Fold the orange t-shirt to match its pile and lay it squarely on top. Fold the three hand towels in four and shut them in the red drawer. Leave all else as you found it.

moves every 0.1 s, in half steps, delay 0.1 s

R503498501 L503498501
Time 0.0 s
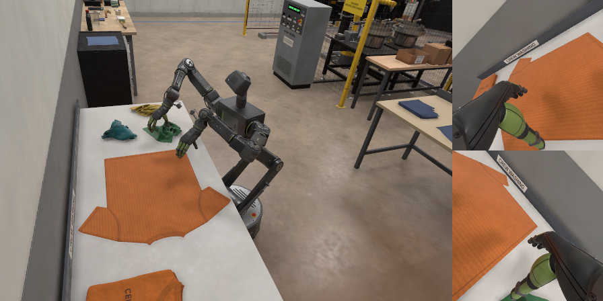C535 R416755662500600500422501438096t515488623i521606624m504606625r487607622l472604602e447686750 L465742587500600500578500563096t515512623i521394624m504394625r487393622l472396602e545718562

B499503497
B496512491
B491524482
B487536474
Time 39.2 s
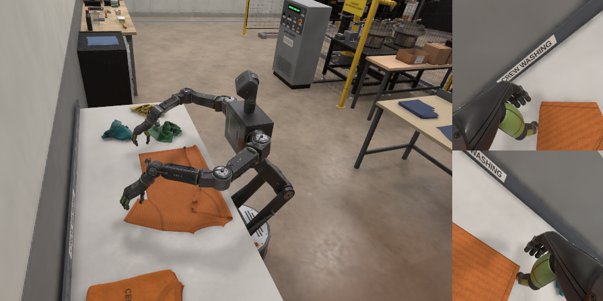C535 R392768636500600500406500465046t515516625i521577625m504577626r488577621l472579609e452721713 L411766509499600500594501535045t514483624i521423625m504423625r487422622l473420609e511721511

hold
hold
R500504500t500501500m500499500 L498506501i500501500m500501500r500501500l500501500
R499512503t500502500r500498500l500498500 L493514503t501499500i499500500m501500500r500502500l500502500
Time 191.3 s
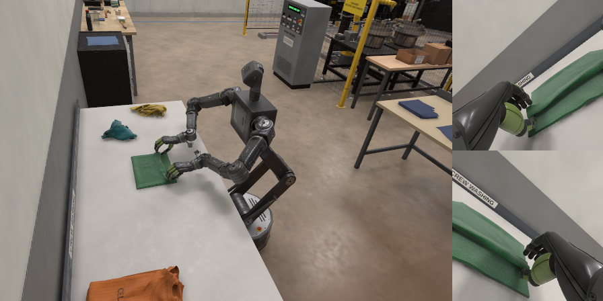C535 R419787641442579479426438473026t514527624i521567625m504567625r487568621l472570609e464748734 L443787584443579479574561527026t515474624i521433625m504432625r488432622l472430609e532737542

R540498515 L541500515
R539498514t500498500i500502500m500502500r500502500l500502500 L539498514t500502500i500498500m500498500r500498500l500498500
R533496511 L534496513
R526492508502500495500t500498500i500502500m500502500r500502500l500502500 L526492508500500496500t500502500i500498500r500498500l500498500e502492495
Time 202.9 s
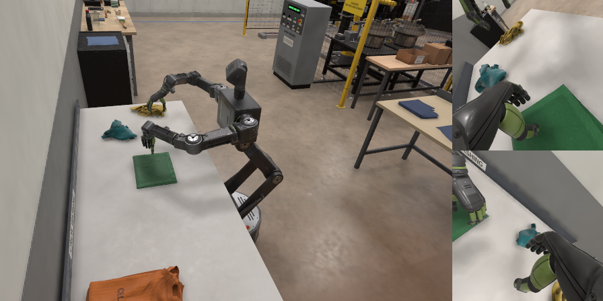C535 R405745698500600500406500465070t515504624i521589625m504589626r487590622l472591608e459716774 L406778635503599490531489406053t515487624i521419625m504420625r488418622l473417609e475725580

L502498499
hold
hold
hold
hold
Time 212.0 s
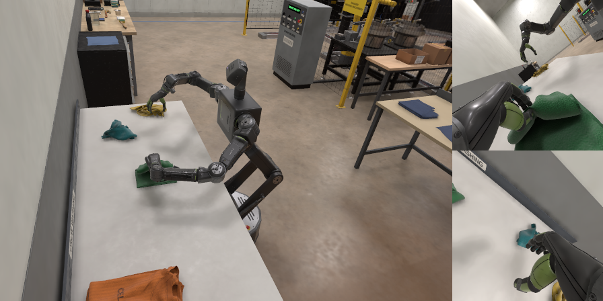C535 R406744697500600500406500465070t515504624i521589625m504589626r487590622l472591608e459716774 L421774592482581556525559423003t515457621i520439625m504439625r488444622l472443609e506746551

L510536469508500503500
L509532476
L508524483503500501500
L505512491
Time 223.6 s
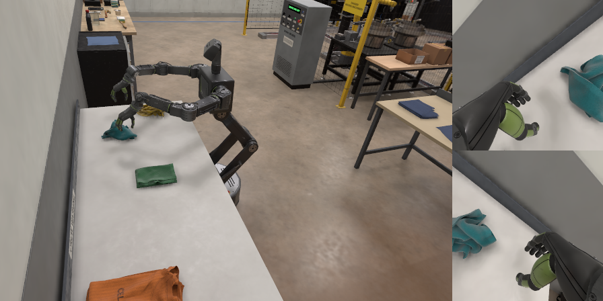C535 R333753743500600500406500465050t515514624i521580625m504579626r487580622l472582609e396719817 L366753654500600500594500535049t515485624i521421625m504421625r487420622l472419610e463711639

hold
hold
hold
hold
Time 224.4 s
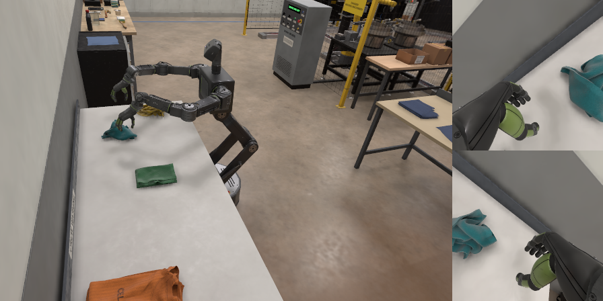C535 R333753743500600500406500465050t515514624i521580625m504579626r487580622l472582609e395719816 L366753654500600500594500535049t515485624i521421625m504421625r487420622l472419610e462711638

B529533499
B528532500
B521523500
B510510500
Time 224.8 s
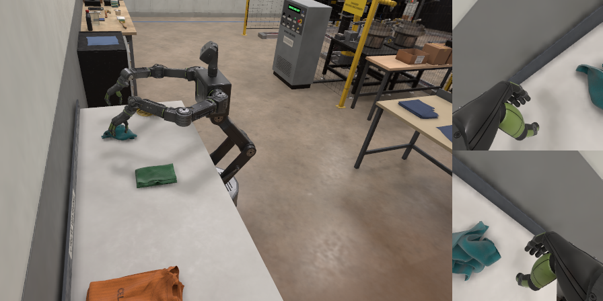C535 R327754729500600500406500465050t515514624i521580625m504579626r487580622l472582609e389719800 L360754640500600500594500535050t515485624i521421625m504421625r487420622l472419610e456711623

hold
hold
hold
hold
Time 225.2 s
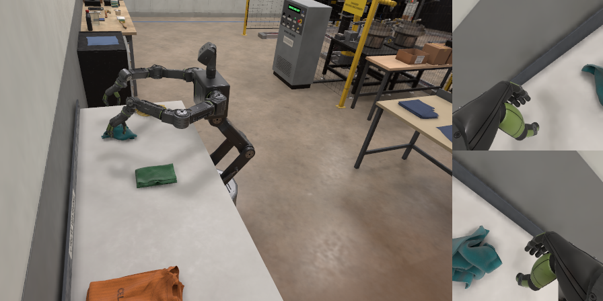C535 R325753726500600500406500465050t515514624i521580625m504579626r487580622l472582609e388719799 L358752637500600500594500534050t515485624i521421625m504421625r487420622l472419610e454711620

hold
hold
hold
hold
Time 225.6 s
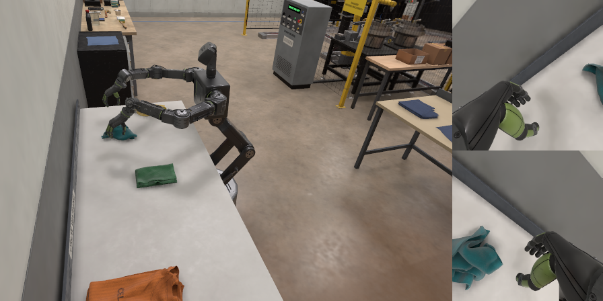C535 R325754724500600500406500465050t515514624i521580625m504579626r487580622l472582609e388719797 L358754635500600500594500535050t515485624i521421625m504421625r487420622l472419610e454711620

hold
R508498494501494502500i500499500l500499500 L507496501
R512500484503486503500t500501500m500499500r500499500l500498500 L511496500
R520500476504480505500t500505500i500497500m500498500 L517492499
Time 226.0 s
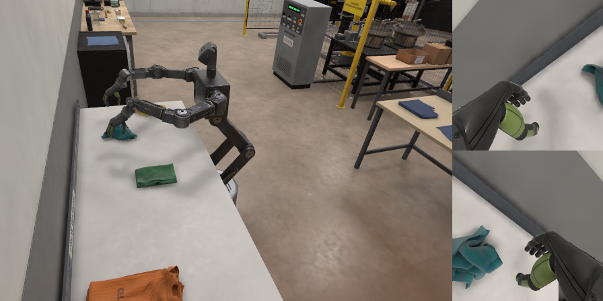C535 R325753724500600500407500464050t515514624i521579625m504579626r487580622l472582609e388719798 L358753635500600500594500534050t515485624i521421625m504421625r487420622l472419610e455711620

R526498469505474507500t500501500i500499500m500499500r500498500l500498500 L524488500
R526498469508472508500t500505500i500497500m500498500l500499500 L527486501
R526500469508470508500t500501500i500499500r500498500l500498500 L527488501
R524500470506472508500t500505499i500497499m500498499l500499500 L524488500
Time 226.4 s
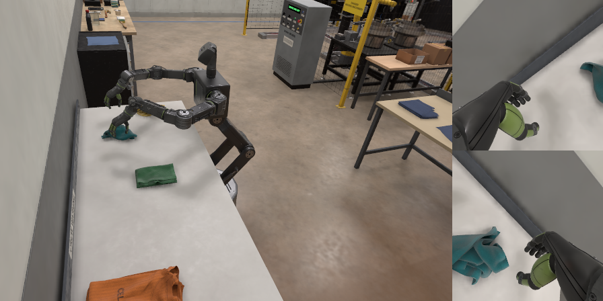C535 R330754718495600504415498448045t515517624i521577626m504578626r487578622l472580609e388720796 L363751635500600500594500535050t515485624i521421625m504421625r487420622l472419610e458710617

R523502472506472508500t500501500i500499500r500498500l500498500 L524488500
R521502473506470508500t500499500m500499500l500499500 L524488500
R521504473507470506500t500499500m500501500r500498500l500498500 L524488500
R520504476507472506500t500504500i500498500m500499500l500499500 L523488498
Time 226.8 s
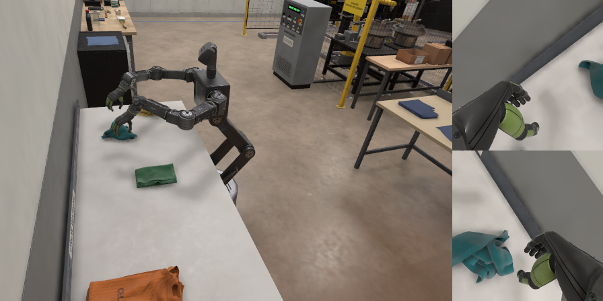C535 R334754712487599507429496430041t515520624i521575625m504576625r487576622l472578609e388721795 L367749635500600500594500534050t515485624i521421625m504421625r487420622l472419610e462710615

R520504476506472508500t500499500i500499500m500501500r500498500l500498500 L523490498
R518504477506472508500t500504500i500497500m500498500 L525490498
R516504478505472507500t499500500m500497500r500498500l500498500 L525488498
R515506480507472506500t500504500m500499500e500498489 L523488498
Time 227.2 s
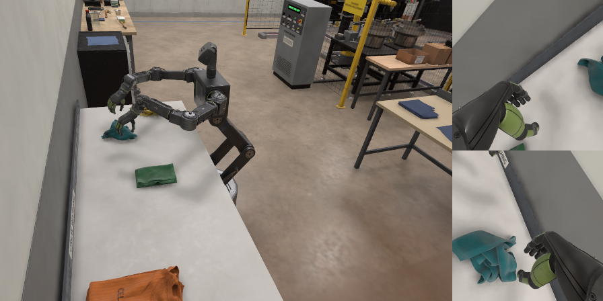C535 R338755706480598509445496416039t515521624i521574625m504576625r487574622l472576609e388721793 L372747635500600500594500535050t515485624i521421625m504421625r487420622l472419610e466709612

R513506481508472508500t500500501i500499500m500497500r500498500e499498487 L523488498
R512506482506470508500t500503500i500497500m500499500l500499500e499502487 L523488498
R512508484505470507500t500499500i500499500m500498500l500499500e499506487 L523490498
R511504484504472509500e499500492 L523486497
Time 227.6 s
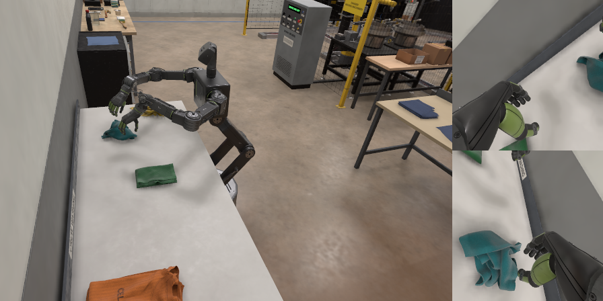C535 R340757702474596509462499407034t515523625i521572625m504573625r487572622l472575609e387722791 L377746634500600500594500535050t515485624i521421625m504421625r487420622l472419610e470709610

R511508484502472510500t500499500m500498500r500499500l500499500e499506494 L524490496
R508508483500472511500m500499500 L525490498
R505510482499472512500t500501500i500499500m500501500l500499500 L523488497
R503512481500472511500m500499500 L523490497
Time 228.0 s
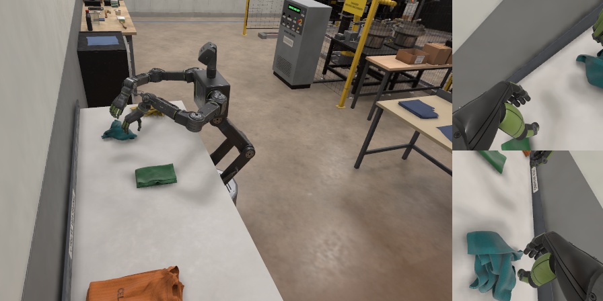C535 R342759698466594505483499401033t515523624i521571625m504571625r488571622l472574609e387723790 L381744633500600500594500535050t515485624i521421625m504421625r487420622l472419610e474708609

R501514482500472511500m500501500r500499500l500499500 L522490495
R499516483499472512500m500499500 L522490495
R497520484499472512500t500501500i500499500m500501500 L524488494
R494520485500472511500t500505499i500497499m500499500 L524486494
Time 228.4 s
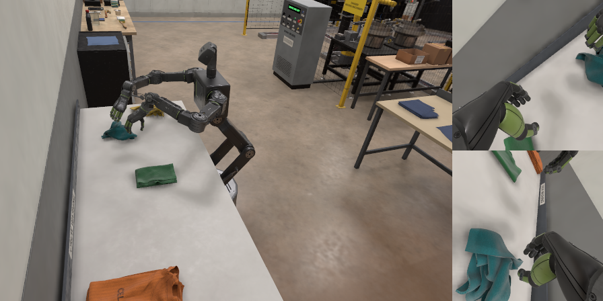C535 R342763693457590496507499400032t515523624i521570625m504571625r488570622l472573609e388726788 L386742632500600500594500535050t515485624i521421625m504421625r487420622l472419610e478708607

R490526487500472511500t500501500i500499500m500498500 L524486494
R484532489500480509500m500498500 L523484492
R481540491500490504500 L523484492
R481536495 L521484493
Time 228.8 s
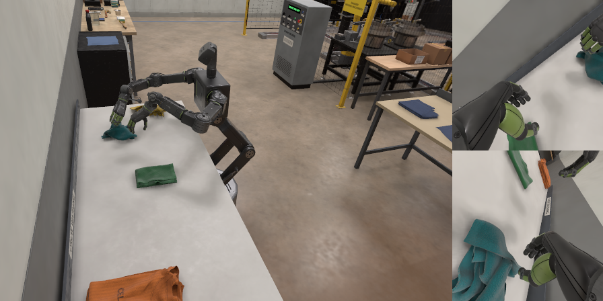C535 R339769689452587487526500403029t515525624i521569625m504569625r488570622l472573609e388730784 L391739630500600500594500535050t515485624i521421625m504421625r487420622l472419610e482708606

R482530499 L515486495
R492516501
R499504503 L503496503
hold
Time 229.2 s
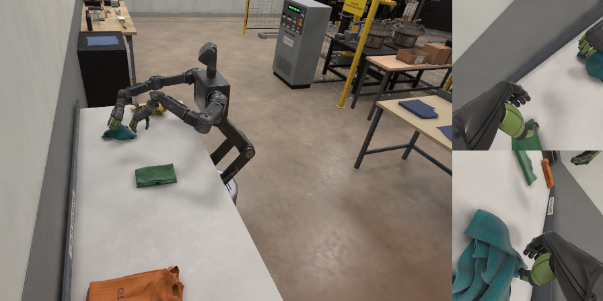C535 R335775688452587487527500404029t515525624i521569625m504569625r488570622l472573609e389733780 L394737628500600500594500535050t515485624i521421625m504421625r487420622l472419610e485707605

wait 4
L500496504
hold
L502496504
hold
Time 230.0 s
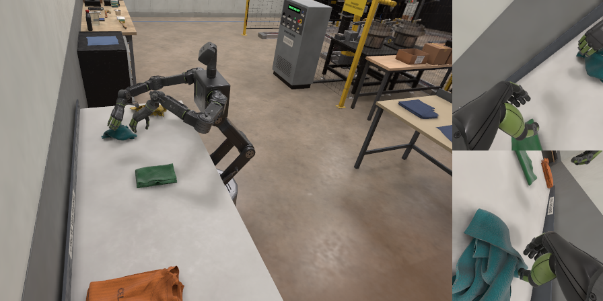C535 R335775688452587487527500404029t515525624i521569625m504569625r488570622l472573609e389733780 L394737629500600500594500535050t515485624i521421625m504421625r487420622l472419610e485707605

hold
R498502501
R496506500
R493512499
R489516500
R489518500
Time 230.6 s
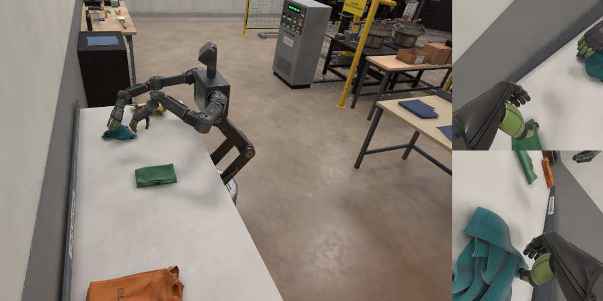C535 R334777687452587487527500404029t515525624i521569625m504569625r488570622l472573609e390734779 L394737628500600500594500535050t515485624i521421625m504421625r487420622l472419610e485707605

R488518499
R488516499
R488516499
R491512500
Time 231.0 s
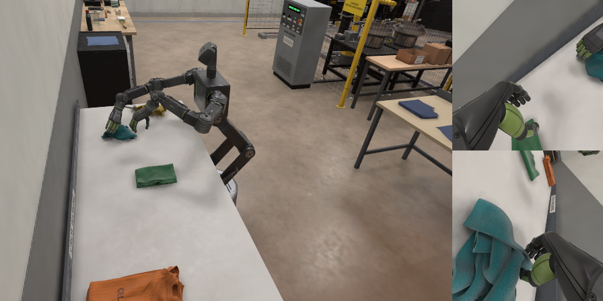C535 R331782687452587487527500404029t515525624i521569625m504569625r488570622l472573609e390736775 L394737628500600500594500535050t515485624i521421625m504421625r487420622l472419610e485707605

R494510501
hold
hold
hold
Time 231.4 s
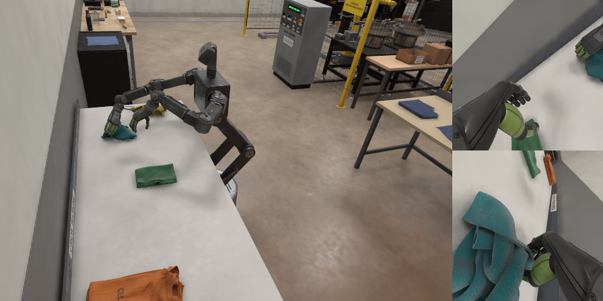C535 R329784686452587487527500404029t515525624i521569625m504569625r488570622l472573609e391737773 L394737628500600500594500535050t515485624i521421625m504421625r487420622l472419610e485707605

Rt500503500i500498500r500494500l500493500
Rt501507499i500496499m500499500
Rt500502500i500499500m500500501r500495500
Rt500507498i500496499m500498499r500497500l501497500
Rt500501500i500501500m500499500l501499500
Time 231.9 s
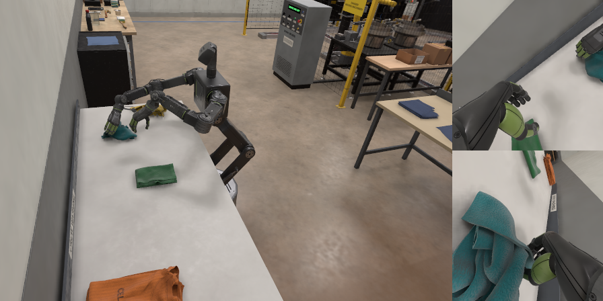C535 R329784686452587487527500404024t515529624i521566625m504569625r488565622l472567609e391737773 L394737628500600500594500535050t515485624i521421625m504421625r487420622l472419610e485707605

Rt500507498i500497499m500498499
Rt501511497i500495499m500497499
Rt501513496i500493498m500496499
Ri500494499r500499500l500499500
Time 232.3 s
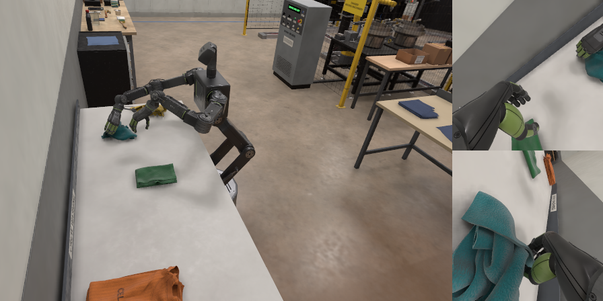C535 R329784686452587487527500404017t515534623i521565624m504567625r488563622l473565609e391737773 L394737628500600500594500535050t515485624i521421625m504421625r487420622l472419610e485707605

Rt501505499m500497500r500498500l500498500
Ri500497500
Rt501505499i500496499m500498500r500498500l500498500
Ri500495499m500498500r500498500l500498500
Rt500506498m500498500r500498500l500498500
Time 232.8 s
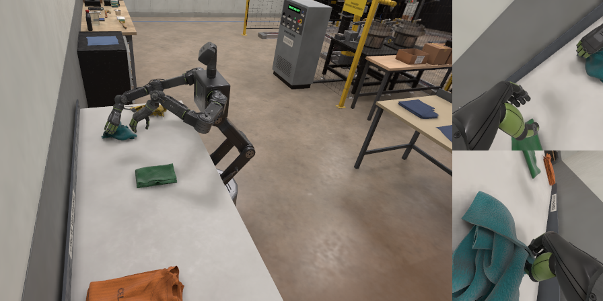C535 R329784686452587487527500404003t516543621i521560624m504562624r488560622l473562609e391737773 L394737628500600500594500535050t515485624i521421625m504421625r487420622l472419610e485707605

Ri499494499m500498500r500498500l500498500
Rt500507498m500498500r500498500l500498500
Ri500493498r500498500l500498500
Ri500493498m500498500l500498500
Rt501508497m500497499r500498500
Ri499492498l500499500
Rt501509497l500499500
Rr500499500
Ri500492497m500497499l500499500
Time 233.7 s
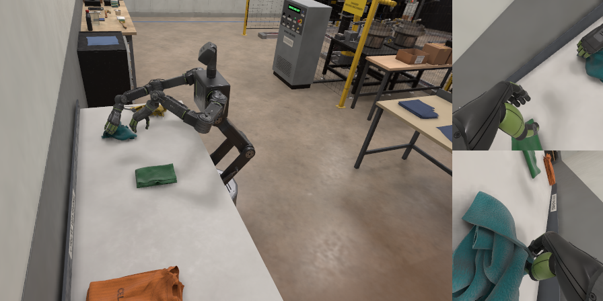C535 R329784686452587487527500404001t516543622i520559625m504559624r488555622l472558609e391737773 L394737628500600500594500535050t515485624i521421625m504421625r487420622l472419610e485707605

Rt501510496r500499500l500499500
Ri500491497
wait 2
R503488503499500498500
R504478505498502496500
R507466506497504493500
R508460508496506491500e493480510
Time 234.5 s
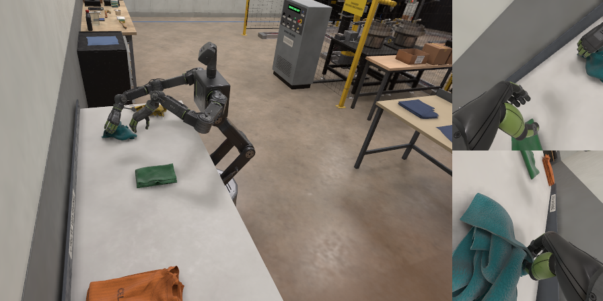C535 R330782686453587486527499404001t516543622i521559625m504559624r488555622l472557609e391736773 L394737628500600500594500535050t515485624i521421625m504421625r487420622l472419610e485707605

R508456508495506489500e493476510 Le498494501
R508456508495506489500
R509456505495506489500
R508458508496506491500
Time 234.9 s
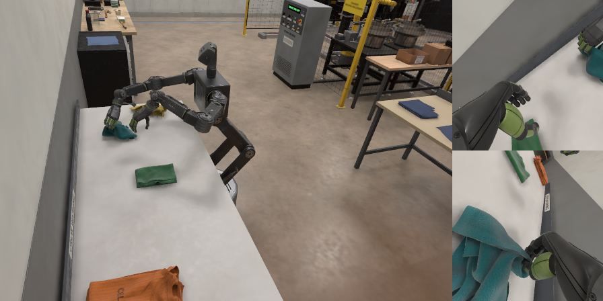C535 R331774687459590486522495403001t516543622i521559625m504559624r488555622l472557609e389731776 L394737629500600500594500534050t515485624i521421625m504421625r487420622l472419610e485706605

R505466507497506493500
R505474507498504495500
R504486505
R503494503
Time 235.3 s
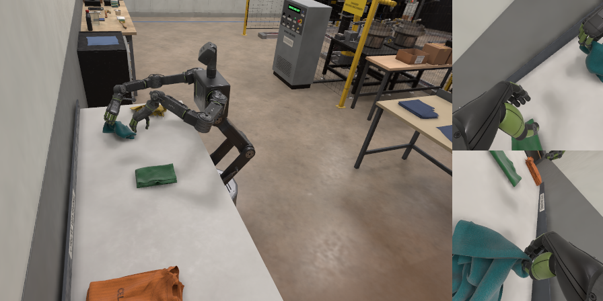C535 R332767688464592485518491402001t516543622i521559625m504559624r488555622l472557609e389729778 L394737628500600500594500535050t515485624i521421625m504421625r487420622l472419610e485706605

hold
hold
hold
hold
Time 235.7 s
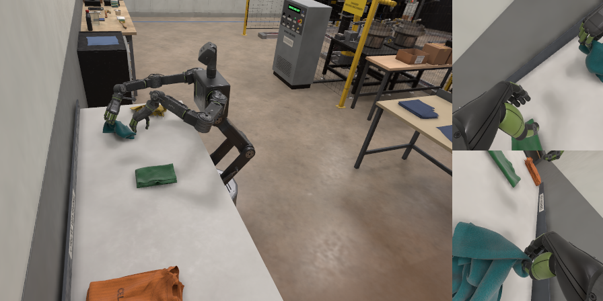C535 R333766688464592485518491402001t516543622i521559625m504559624r488555622l472557609e388729778 L394737628500600500594500535050t515485624i521421625m504421625r487420622l472419610e485706605

hold
hold
R507482506498506496500 L503494501503498501500
R512462512496512495500 L505490498508496503500
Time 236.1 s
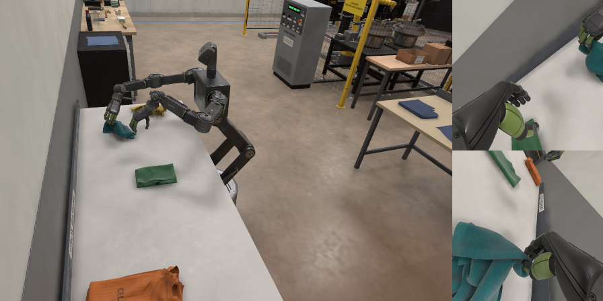C535 R333766688464592485518491402001t516543622i521559625m504559624r488555622l472557609e388729778 L394737628500600500594500535050t515485624i521421625m504421625r487420622l472419610e485706605

R519440518495516493500 L507486497513494505500
R524428520494520492500 L509484496517494508500
R527422521492522491500e495462539 L511482495517492510500
R528424523492524491500e497460538 L511482495518492507500
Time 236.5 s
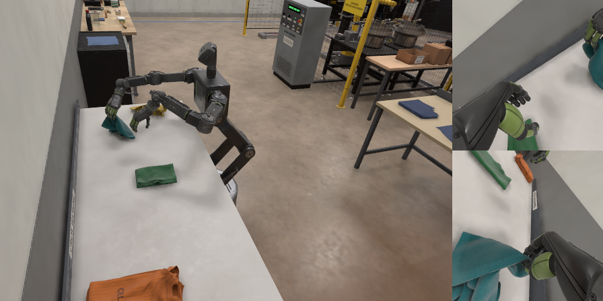C535 R335758690467593486508488401001t516543622i521559625m504559624r488555622l472557609e388724784 L395735628497600507593500538050t515485624i521421625m504421625r487420622l472419610e489707604

R526426524493524490500 L509482496518492507500
R525424522492524491500 L507482497517492508500
R525428522492522491500 L508486499517492508500
R527424521492522491500l500499500 L509484500518494507500
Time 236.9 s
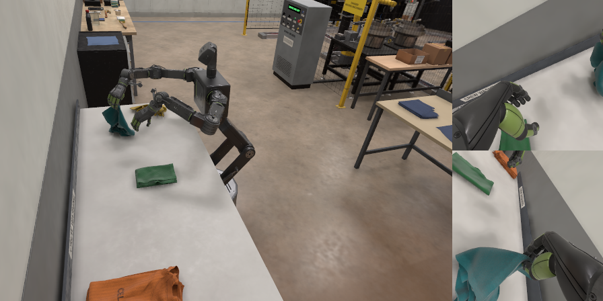C535 R342740695471595486487482403001t515543622i521558625m504559624r488555622l472557609e387717792 L397731627489597521590501544050t515485624i521421625m504421625r487420622l472419610e494708603

R526426524492522491500 L510484502519492509500
R527428525490522493500 L508486503521490513500
R525430528487522495500 L509486505522490514500
R526430530487522495500 L511486506522490514500
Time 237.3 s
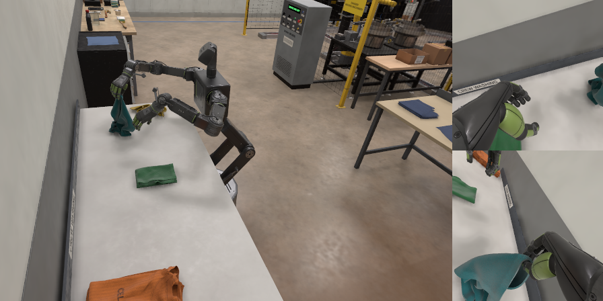C535 R347725700475595484470477408001t515543622i521558625m504559624r488555622l472556609e388710798 L398728627480592534587501549050t515485624i521421625m504421625r487420622l472419610e499710603

R525432533489524494500e509468525 L511486506522490514500
R523430533488524497500e510464524 L510486507522490514500
R521432532488522497500 L510488509521490513500
R519430533487522495500 L512488508521490513500
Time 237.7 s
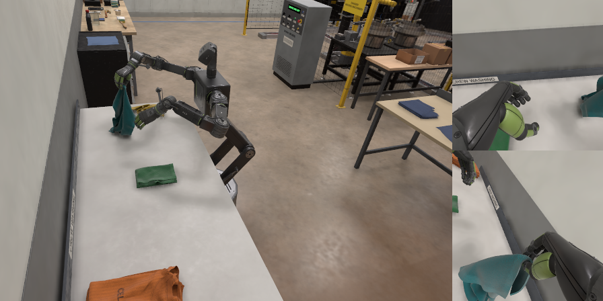C535 R352710706475595480453470417000t514543622i521558625m504559624r488555622l472556609e390704804 L400726628467582546583502556050t515485624i521421625m504421625r487420622l472419610e507712603

R521430532487522495500 L513488510522490514500
R518430531488522497500 L512488508522490514500
R517428530490522498500 L510488509522492514500
R518428525491522500500 L510490509522492514500t500499500r500501500
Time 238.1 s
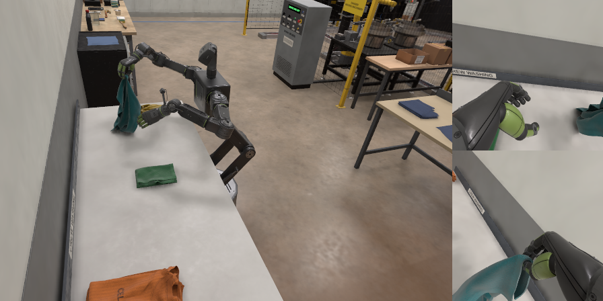C535 R355697712474593475441464428000t514543622i521558625m504559624r488555622l472556609e392698808 L401723630457572554579501562050t515485624i521421625m504421625r487420622l472419610e514713603

R517426523493522503500 L508490508520492515500m500501500
R516424521494524507500e514450496 L508488508518494516500m500500501r500501500l500501500
R514422522495524509500 L508488508517494514500t500495500i500503500m500501500
R514420522495524509500 L508490509518494516500t500499500i500500501m501500500r500501500l500502500
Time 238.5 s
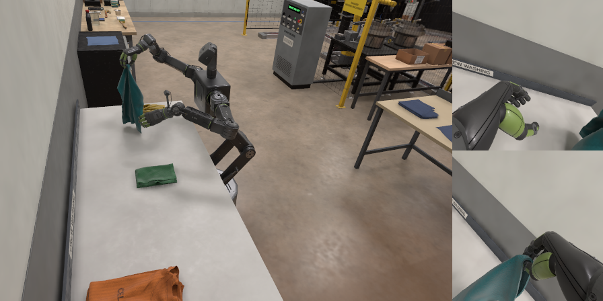C535 R358680717468591474429459443000t514543622i521558625m504559624r488555622l472556609e394689807 L402720632444556562575501567049t515485624i521421625m504421625r487421622l472419610e520714604

R513422520494524507500m500496499 L507492510518494516500t500496500i500502500m500502500
R513424519494522507500 L507490510517494514500t500501500i500501500m500501500r500501500
R509436516496518506500r500499500 L506490508514496511500m500502500
R505454511498514505500 L503492507510498509500m500501500
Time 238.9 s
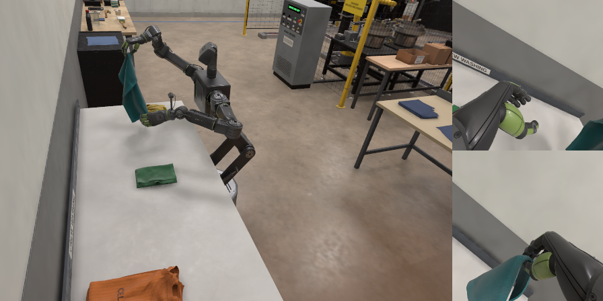C535 R360663721458588477423452458000t514543622i521558625m504559625r488555622l472556609e398679804 L403718633436540565571500570044t515482624i521423625m504422625r487422622l472421610e525713605

R501474508
R501490506499502503500 L502498504501500502500
R502498504
hold
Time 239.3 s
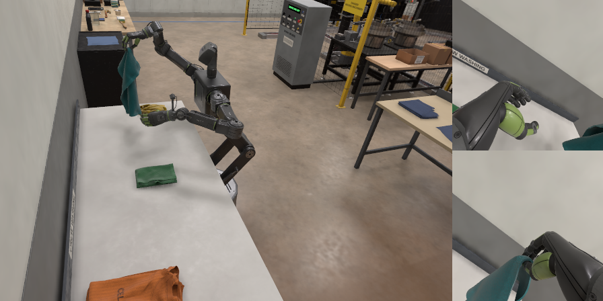C535 R361657722455587479422450463000t514543622i521558625m504559625r488554622l472556609e399675802 L403717634434535566571500571045t515483624i521423625m504423625r487422622l472421610e526713606

hold
hold
hold
R502500505
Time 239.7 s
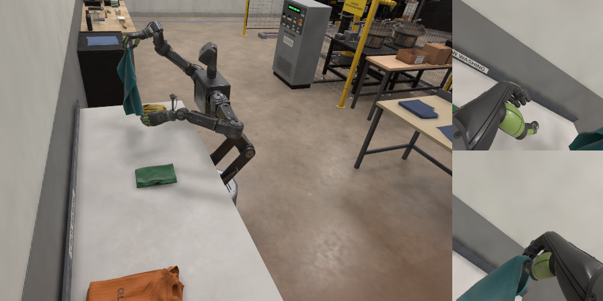C535 R361657722454586479422450463000t514544622i521558625m504559625r488554622l472556609e399675802 L404717634434535566571500571045t515483624i521423625m504423625r487422622l472421610e527713606

hold
hold
hold
B499501500
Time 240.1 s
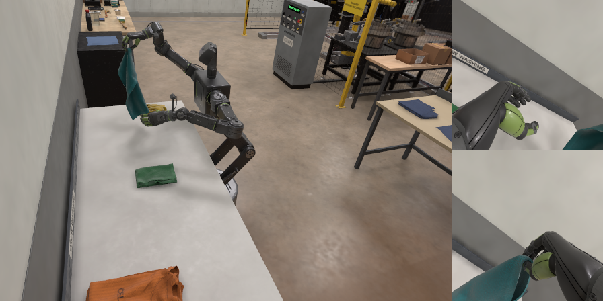C535 R361657722454586479422450463000t514544622i521558625m504559625r488554622l472556609e399675802 L404717634434535566571500571045t515483624i521423625m504423625r487422622l472421610e527713606

B495506500
B488516500
R508494499 B479526500
L512496493 B471535499
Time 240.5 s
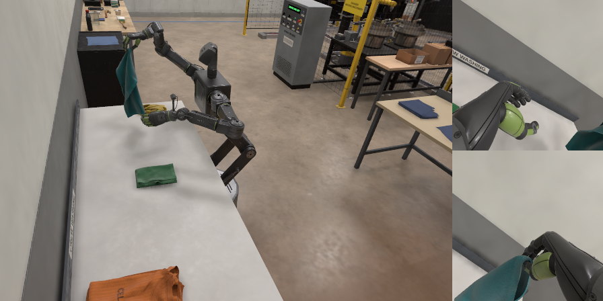C535 R362658722455587478421450463000t514544622i521558625m504559625r488554622l472556609e402675800 L405717633434535566571500571045t515483624i521423625m504423625r487422622l472421610e530713604

B465542499
B462546500
B460549500
B461548499
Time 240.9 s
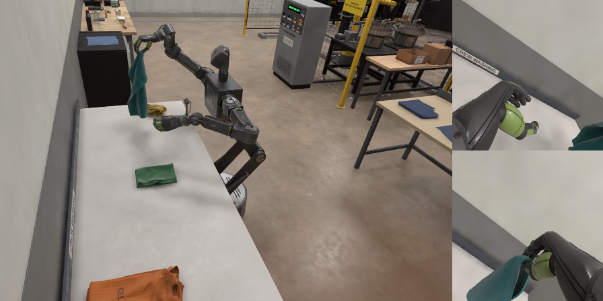C535 R384657709454586479422450463000t514544622i521558625m504559625r488554622l472556609e422675789 L426717621434535566571500571045t515483624i521423625m504423625r487422622l472421610e549713593

B464545499
B467540500
B473533500
B480524499
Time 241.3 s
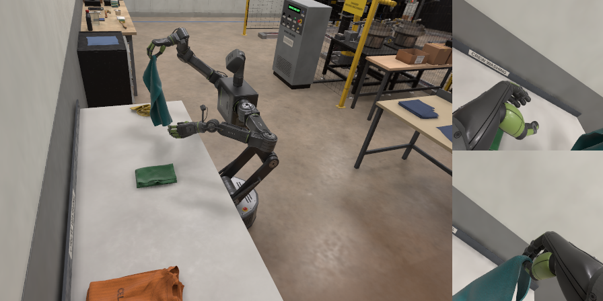C535 R405657696454586479422450463000t514544622i521558625m504559625r488554622l472556609e444676776 L448717607434534567571500570045t515483624i521423625m504423625r487422622l472421610e570714579

L494498507500500500500 B488515499
hold
hold
hold
